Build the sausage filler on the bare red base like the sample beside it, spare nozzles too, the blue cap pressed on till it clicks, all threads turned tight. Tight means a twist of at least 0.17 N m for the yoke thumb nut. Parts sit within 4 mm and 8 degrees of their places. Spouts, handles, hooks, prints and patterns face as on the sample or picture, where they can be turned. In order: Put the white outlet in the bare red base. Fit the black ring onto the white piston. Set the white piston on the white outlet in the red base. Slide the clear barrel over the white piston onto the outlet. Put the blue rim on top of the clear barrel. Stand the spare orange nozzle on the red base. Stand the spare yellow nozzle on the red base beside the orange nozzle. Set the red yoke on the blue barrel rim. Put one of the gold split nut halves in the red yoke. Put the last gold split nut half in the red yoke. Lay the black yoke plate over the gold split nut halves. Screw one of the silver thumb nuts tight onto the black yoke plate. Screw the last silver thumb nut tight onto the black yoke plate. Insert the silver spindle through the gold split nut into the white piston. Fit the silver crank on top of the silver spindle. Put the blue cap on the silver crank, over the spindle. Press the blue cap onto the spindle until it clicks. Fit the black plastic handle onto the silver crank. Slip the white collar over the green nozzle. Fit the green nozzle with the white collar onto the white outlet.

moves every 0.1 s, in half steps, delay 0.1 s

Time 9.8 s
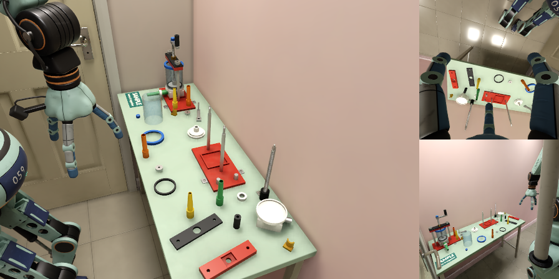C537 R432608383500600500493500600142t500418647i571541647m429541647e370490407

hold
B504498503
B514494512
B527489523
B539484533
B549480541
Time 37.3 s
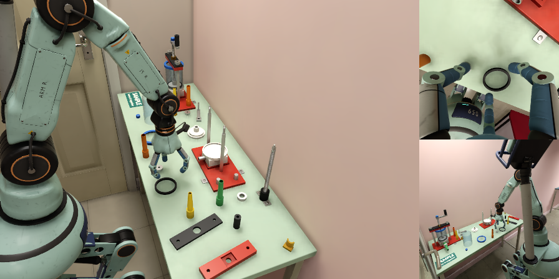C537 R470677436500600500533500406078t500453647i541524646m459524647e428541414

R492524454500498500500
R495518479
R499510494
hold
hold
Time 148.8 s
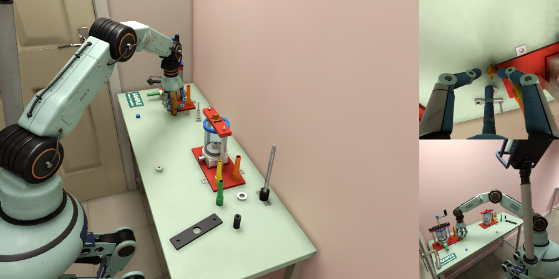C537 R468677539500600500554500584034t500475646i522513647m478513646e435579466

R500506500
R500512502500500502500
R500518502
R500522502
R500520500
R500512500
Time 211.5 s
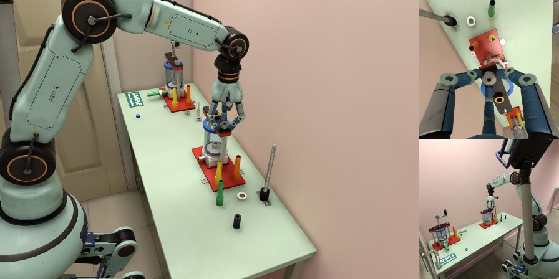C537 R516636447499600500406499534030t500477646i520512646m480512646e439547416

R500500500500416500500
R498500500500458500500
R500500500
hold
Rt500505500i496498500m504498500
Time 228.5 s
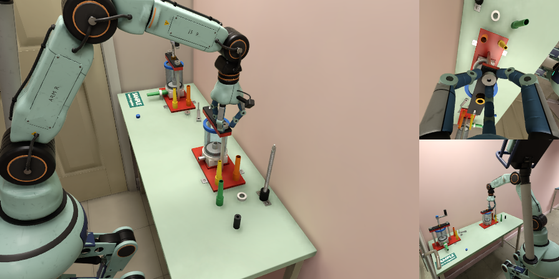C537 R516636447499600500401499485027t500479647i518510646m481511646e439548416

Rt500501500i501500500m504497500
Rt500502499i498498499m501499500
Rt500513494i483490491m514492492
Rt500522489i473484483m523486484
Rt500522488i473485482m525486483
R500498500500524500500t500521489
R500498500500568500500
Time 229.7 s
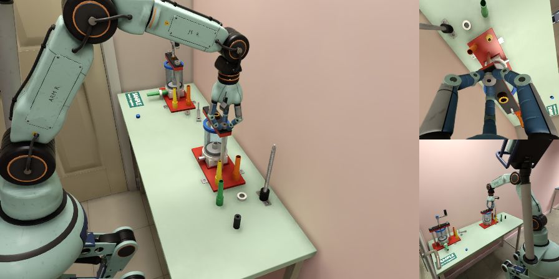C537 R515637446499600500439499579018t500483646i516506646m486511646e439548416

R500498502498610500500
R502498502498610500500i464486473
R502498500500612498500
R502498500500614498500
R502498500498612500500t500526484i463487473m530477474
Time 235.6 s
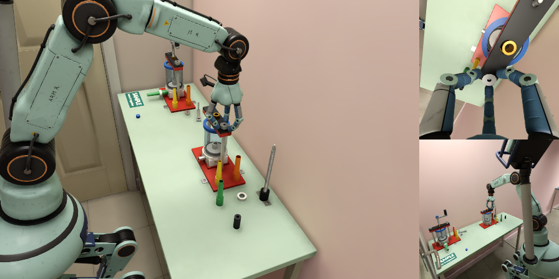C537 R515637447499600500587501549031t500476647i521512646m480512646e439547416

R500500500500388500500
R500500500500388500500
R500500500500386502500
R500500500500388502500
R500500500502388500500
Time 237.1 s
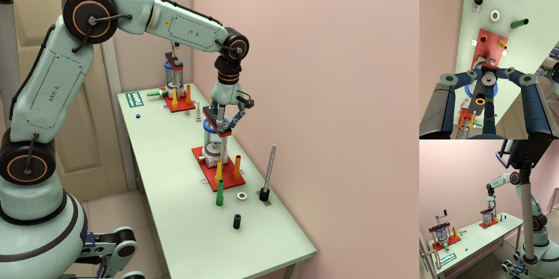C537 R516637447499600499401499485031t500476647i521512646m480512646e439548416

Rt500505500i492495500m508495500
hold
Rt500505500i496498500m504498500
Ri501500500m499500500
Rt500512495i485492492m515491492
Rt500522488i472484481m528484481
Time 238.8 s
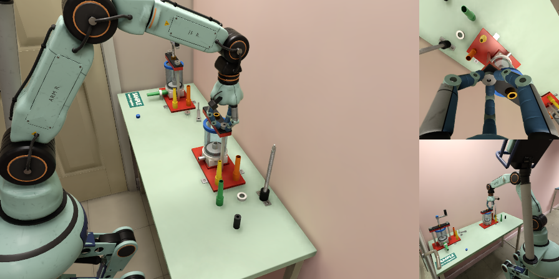C537 R516637447499600500468500595018t500483646i514509646m486510646e439548416

R500498500500612500500
R500498498500612500500
R500498498500610500500t500527483m531478473
R498498500498612500500
R498498500498610500500i466482473m529476474
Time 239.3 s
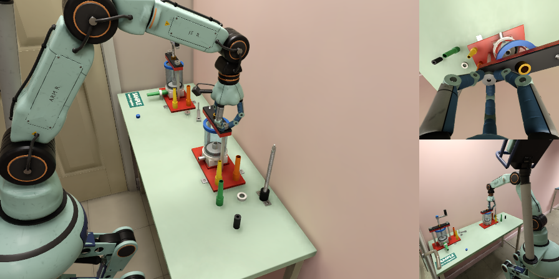C537 R516637447499600500565501576018t500482646i516508646m487511646e439548416

R498498500500614500500
R498498500500612500500
R498498502500594500500i464485473m526474475
R497498504500564500500
R500500500500478500500i462488473m522471476
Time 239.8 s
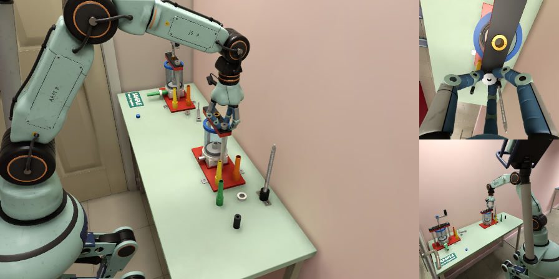C537 R516637446499600500600501493019t500482646i518504646m491514645e439548416

Ri464490474m521467475
Rt501527483i467490476m520466475
hold
Rt501528483i469489477m522465474
R497498490500502500500
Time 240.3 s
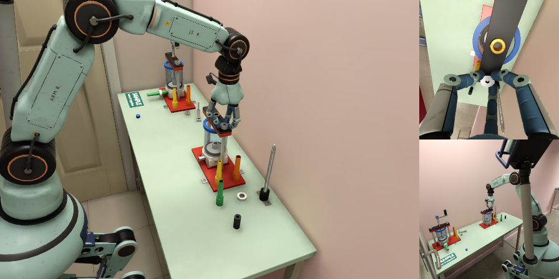C537 R516637448499600500600501507016t500482646i512505645m490515645e439548417

R498498486498512500500i469490477m522464473
R496496483498520500500
R496496483498528500500i469485475m528475474
R496496483498534500500
R496496485498536500500
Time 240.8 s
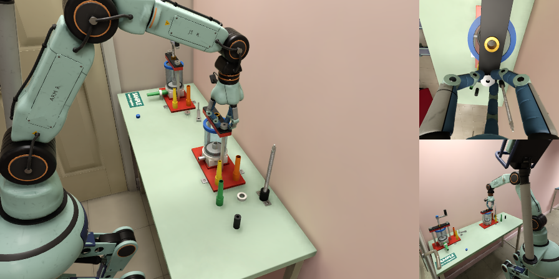C537 R516637447499600500599501486017t500482646i515502645m497517643e439547416

R498496488500536500500t500527484i467488475m520474478
R498496488500536500500t500526484i467489476m514474483
R502496486498536500500t500522486i468493478m502487495
R510496489498538500500t500519489i471501484m502496501
R511498492498538500500t500517491i474503487m502498503
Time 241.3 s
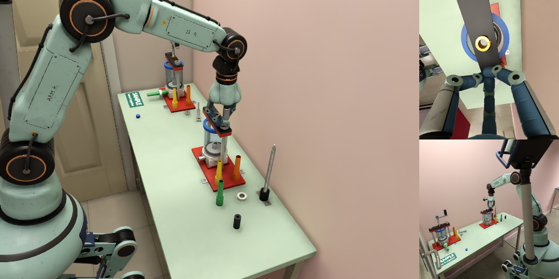C537 R514637446498600499588502452008t500488644i513489641m506497631e439547416

R511498492500536498500t500516491i476504488m501499503
R511498492500530498500t500513493i481507493m500499501
R511500492498518498500t500508496i489512499m496501503
Rt500505497i493514501m492504505
Rt500502498i496516503m490505506
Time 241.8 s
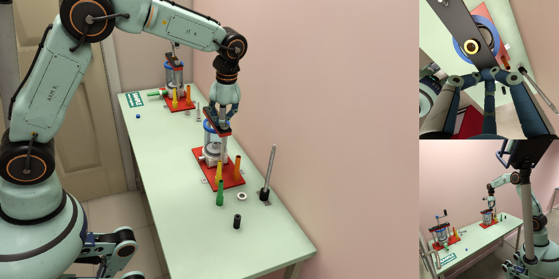C537 R514636446498600499576501435005t500487645i510488639m503499637e438547416

Rt500501499i498517504m488505507
R511502493500504498500t500500499i500518506m488506508
R511502493500520498500t500502499i498517504m490505506
R511504492500532500500t500505498i495515503m493503505
R509504491498536500500t500508497i493514501m497502503
R507506491498538500500t500510495i490512500m501500500
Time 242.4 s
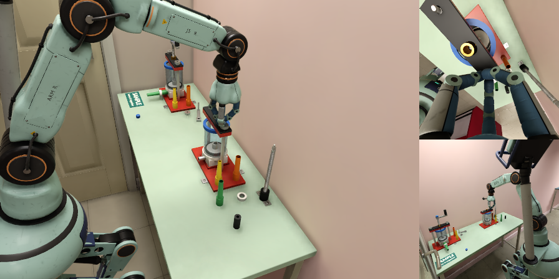C537 R514636446498600500564501424006t500484646i510488639m498500639e438547416

R509506493498538498500t500511495m502499500
R509508493498538498500t500510495i492509500m501500500
R509508493498538500500t500509496i496509502m499501501
R511508493498538500500t500505498i501511504m494503504
R509508493498538500500
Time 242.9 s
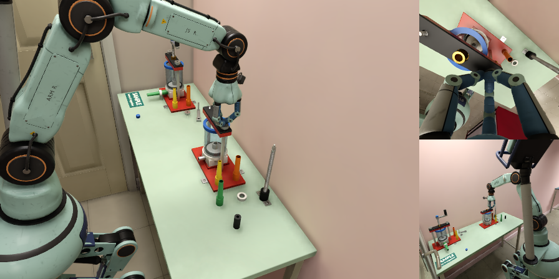C537 R514635446498600500534500406003t500483646i506495640m497502640e438547416

R507510493498532500500
hold
R505512493498504500500
Ri500505502
hold
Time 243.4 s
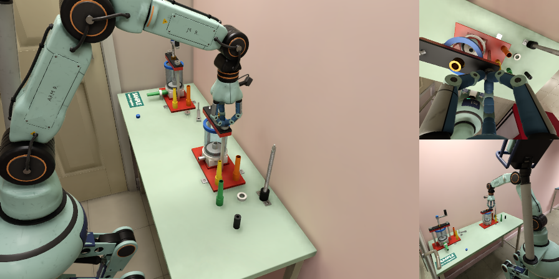C537 R515635446499600500516500401004t500483646i507499642m495502641e438547416

R503512492498504500500
R503512492498516500500
R505512495498526500500
R505512495498530500500
R505512493498532500500i499504501m499501501
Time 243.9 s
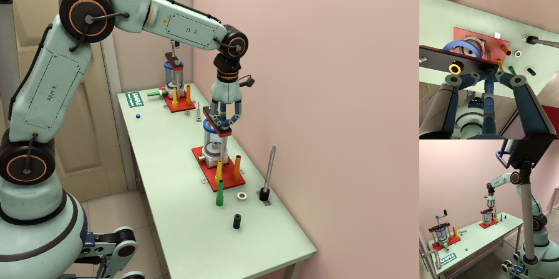C537 R515635446499600500500500400003t500485645i507501642m494503642e438547416

R503514492498532502500t500505499i498502500m501500500
R503514494498532502500t500506498i497501499m502499499
R505514495498532500500t500507498i495501499m503498499
R505514493498532500500t500507497i495500498m504497498
R505514493498532500500t500507497i494499497m505497497
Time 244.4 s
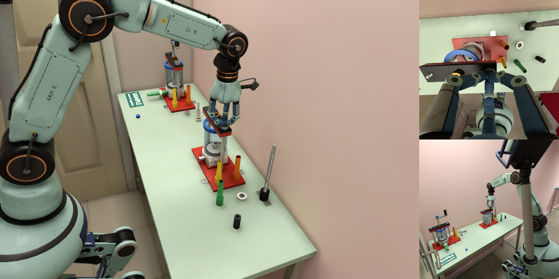C537 R515635446499600501471500404002t500486645i507501643m494503643e438547416

R505514491496532501500t500508497i493499497m506497497
R505514491496532501500t500508496i492498496m506496496
R507514491496526499500t500509496m507496495
R508514489498514500500t500509496i492498495m508496495
Ri492499496
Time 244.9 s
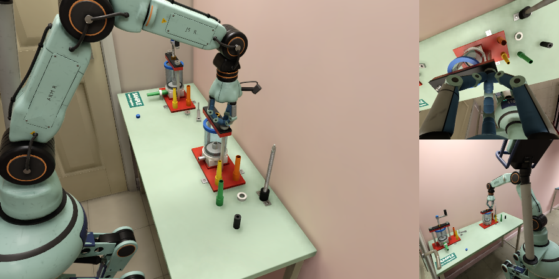C537 R515635447499600501450500413000t500488644i506500642m494502642e438547416

R506514487496502501500
hold
Ri492499496
R502500498500500500500
hold
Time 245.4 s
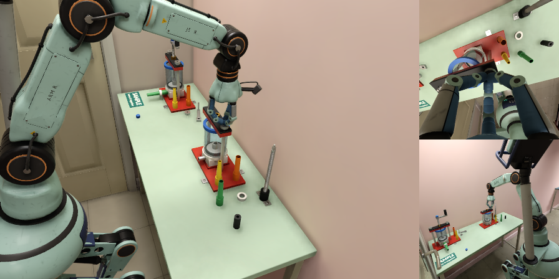C537 R515635447499600501450500414000t500488644i506500642m494502642e438547416

R503502496
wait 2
R500500500500500500500
Rm507497496
Ri493499496
hold
R500500500500500500500
Rm506497496
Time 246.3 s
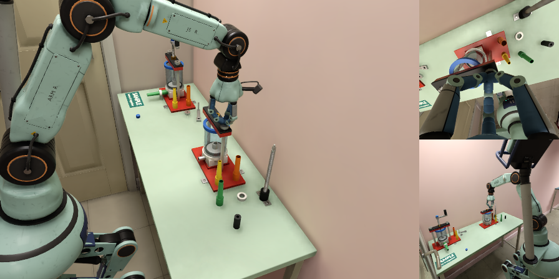C537 R515635447499600501449501414000t500490644i506500642m494502642e438547416

Ri494498496
hold
Rt500506497i495498496m505497496
Rt500500499i501502499m499501499
Rt500492501i511508503m489506503
Rt500486503i517511505m482510505
hold
Ri510507503m489507503
Ri508506503m496503501
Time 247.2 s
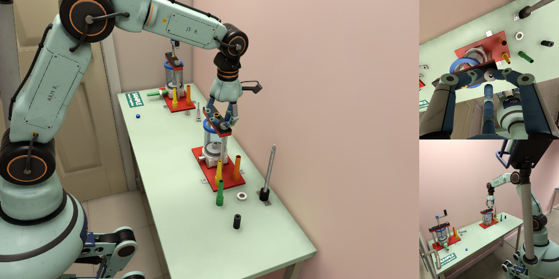C537 R515634447499600501449501414031t500476646i520510645m478511646e438547416

Ri503503501m500501500
Ri500501501
Ri498499500
hold
Rm501500500
Ri499500500
R500502498498496500500
R504510488494482501500
R507516481492464501500
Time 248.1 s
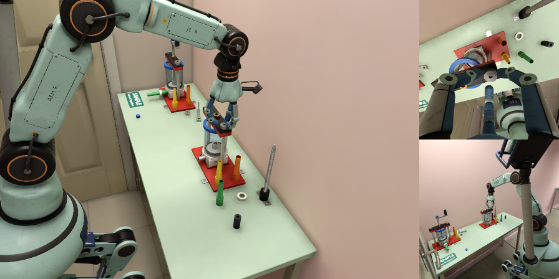C537 R515635447499600500452500412033t500476647i521512647m478512646e439547416

R506512487496440499500
R501508494500416502500
R498508498500404502500
R498510500499400504500t500502499
R494512497499398504500
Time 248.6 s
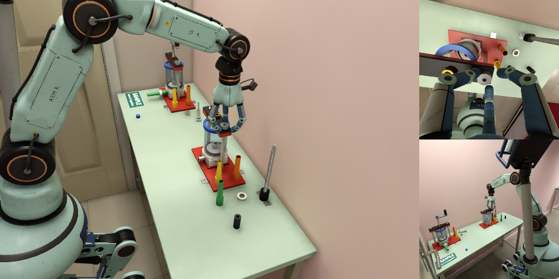C537 R517637445500600498518498402034t500474647i521512647m478512646e439548416

R495514495497398504500t500503500
R497512495497406504500
R499512496497420504500t500503501
R499512494498452502500
hold
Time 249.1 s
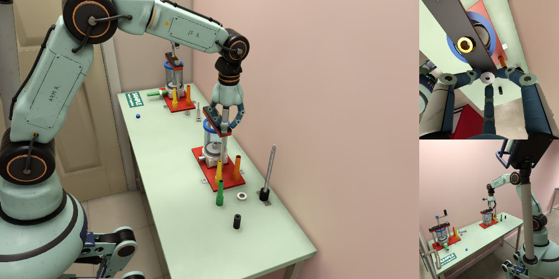C537 R516637445499600498584500446032t500477646i521512647m478512646e439548416

Rt500500501
Rt500499501
Ri494496500m506497500
Rt500501500i497498499m503498499
Rt500508497i489494495m511494495
Rt500516493i479488488m518490489
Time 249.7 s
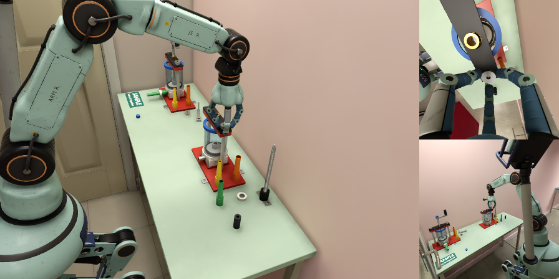C537 R516637445499600498586500449028t500477646i520511647m482511646e439548416

Rt500521490i474485483m522487486
Rm516491490
Ri473484483m514491491
hold
hold
R501510496498510500500
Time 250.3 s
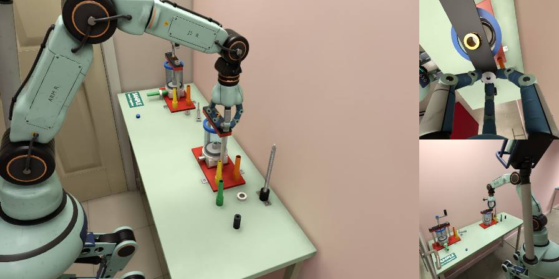C537 R516637445500600498586500449021t500479645i520512647m490507642e439548416

R503510496498520500500
R503510496496524501500
R503510496496524501500
R503510496498524500500
R503510496498526500500i471488483m511490492
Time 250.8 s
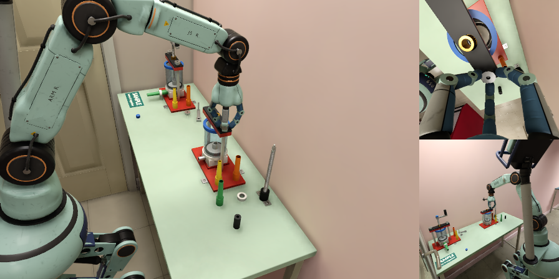C537 R516637445499600498577499436021t500479645i522509647m491507642e439547416

R504510499498520500500
R502502500500492500500i468491483
hold
hold
Ri469489482m511489492
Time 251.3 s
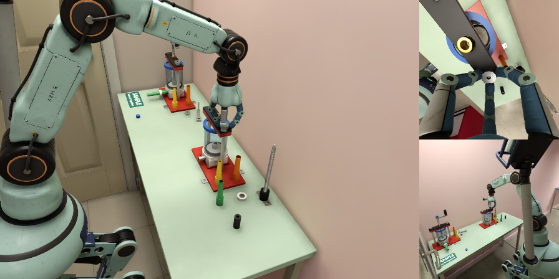C537 R515637445500600499576499434021t500480645i522509647m491507642e438547416

hold
R504500499t500511496i482493492m506494496
R504500501t500501500i498499500m501500500
R506500503t500499500i501501500m499501500
R505498507m500501500
R505498509
R503498507500502502500
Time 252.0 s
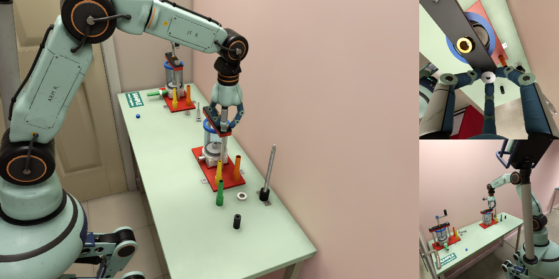C537 R516637445500600498575499434026t500477646i522510647m487508643e439547416

R503498507m503499498
Rt500502499m504498498
Rm506498497
Rt500503499
Rm508497496
R502500502502500498500t500503499
R499498504505500497500m509496495
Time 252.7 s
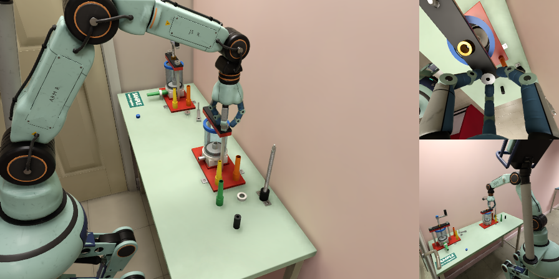C537 R516637446499600498575500434027t500478645i523510647m485509644e439548416

R499498506m510496495
hold
Rt500503498m511495494
Rt500497501i494499500m497501502
Rm495501503
Rt500496502i494499500m495501503
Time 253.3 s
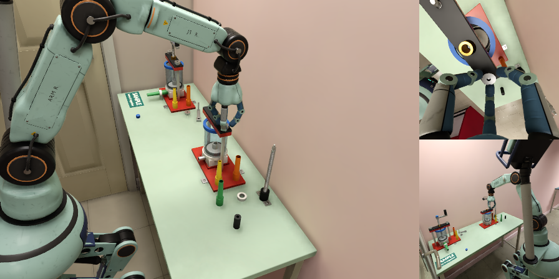C537 R516637446500600500575500434027t500478645i521510647m484511645e439547416

Ri494498499m497501501
Ri495498499
Rt500507498i491495496m510494496
Rt500516493i482490489m520488490
Rt500522489i475486482m527484483
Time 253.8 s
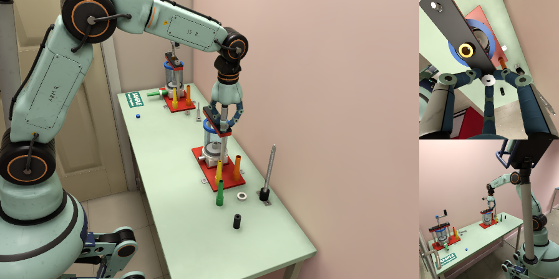C537 R516637447500600500575500434023t500478646i514508646m482510646e439547416

Rt500517492m525486484
Rt500516492
hold
Rm525487484
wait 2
R500498500500510500500
R500498500500520500500
R498498502502522500500
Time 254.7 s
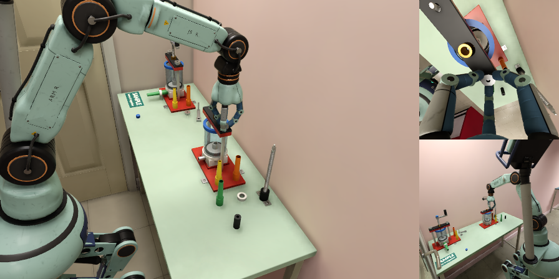C537 R516637447500600500571500430019t500481645i514506645m484510645e439547416

R498498502502522500500i476489484m525486484
R500498502500522500500
R500498502500524500500t500514493i474491484m524484484
R500498502500524500500
R500498500500524500500
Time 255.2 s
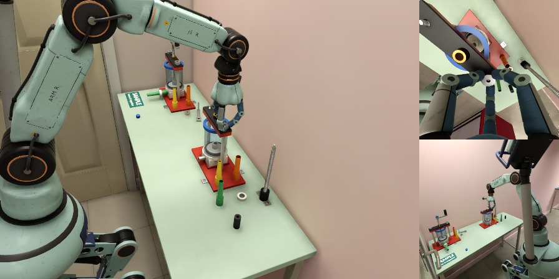C537 R516637447500600500555500416019t500482644i515505645m485512645e439547416

R498498502500522500500i473494484m522481484
R498498502500522500500
R498498502500524500500i472496484m521479484
R498498500500524500500
R498498500502524500500i471498484m520477484
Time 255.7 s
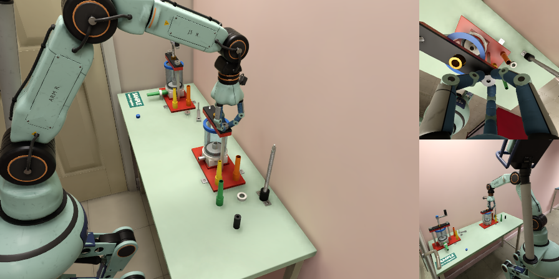C537 R516637447500600500536500407018t500483644i515503645m487514645e439547416

R498498500502524500500i470499484m519476484
R498498500500518500500i470500483m518475483
R498498502500512500500i470502484m517474484
R500500500500500500500
Ri469503484m516472483
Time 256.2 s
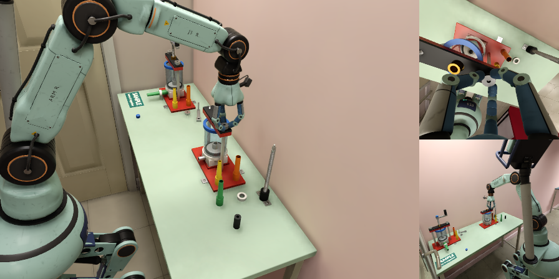C537 R516637447500600501522501402018t500482644i515502645m488515645e439547416

hold
Rt501513493i469505484m516471483
hold
Rt501513494i471504485
Rt500506497i485502494m509486493
Rt500499500i501500500m501500500
Rt500498500i502501500m498501500
Rt500498500i502502500
